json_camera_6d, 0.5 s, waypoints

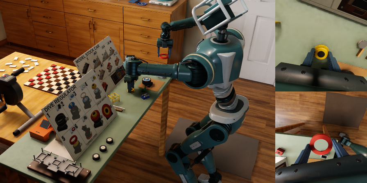R 187 -257 2198, -1 84 55, 100 6 -8, 66. L -42 -17 2001, 0 84 54, 35 -51 79, 39. Base. Camera 1090, 1 -84 -54
{"right": {"position": [0.187, -0.257, 2.198], "rotation": [0.099, -0.544, 0.834, 0.995, 0.065, -0.076], "gripper": 0.066}, "left": {"position": [-0.042, -0.017, 2.001], "rotation": [-0.936, -0.191, 0.296, 0.353, -0.507, 0.787], "gripper": 0.039}, "base": [0.000, 0.000, 0.000]}

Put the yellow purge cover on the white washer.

{"right": {"position": [0.187, -0.256, 2.197], "rotation": [0.088, -0.542, 0.835, 0.996, 0.060, -0.066], "gripper": 0.056}, "left": {"position": [-0.042, -0.075, 1.963], "rotation": [-0.936, -0.191, 0.296, 0.352, -0.507, 0.787], "gripper": 0.031}, "base": [0.000, 0.000, 0.000]}
